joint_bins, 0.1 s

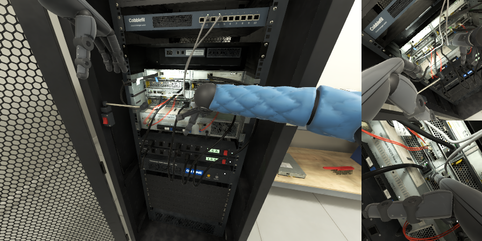R joints 126 3 -103 71 58 -64 55, 747 35 -18, 37 -21 -91, 89 35 29, 83, tips 94 -7 95, 34 144 94, 6 40 64, -13 37 59. L joints 154 49 -86 96 99 -102 49, 521 259 203, 0 0 -100, -100 0 0, 96, tips 17 13 122, 29 -106 123, 6 -107 125, -18 -107 121. Torso joints 154. Camera 239 21 231, 88 18 -44, 20 -98 0

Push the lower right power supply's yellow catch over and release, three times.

128 128 128 128 128 128 128 215 128 128 128 127 128 129 128 128 128 128 128 128 128 128 128 128 128 128 128 255 128 128 128 128 128 128 128 128 128 128 128 128 128
